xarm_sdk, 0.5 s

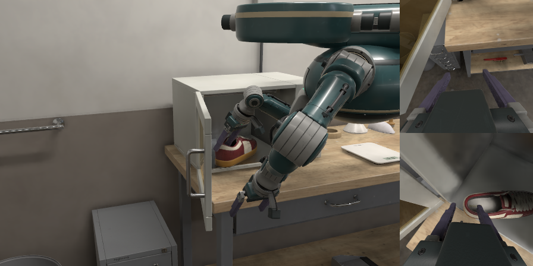R 434 -99 989, 53 -17 -83, -31 -95 0, 52. L 253 152 896, 45 -45 -78, -71 -71 0, 80. Camera -61 1086 1400, 43 -86 -27, -90 -44 -1
right.set_servo_cartesian([434.0, -98.6, 989.5, -179.8, -34.1, -18.3])
right.set_gripper_position(548)
left.set_servo_cartesian([253.0, 151.5, 895.6, 179.9, -39.1, -44.8])
left.set_gripper_position(850)

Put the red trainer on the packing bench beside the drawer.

right.set_servo_cartesian([438.8, -102.2, 984.1, -179.9, -35.6, -8.6])
left.set_servo_cartesian([252.6, 151.6, 895.7, 179.9, -39.0, -44.8])
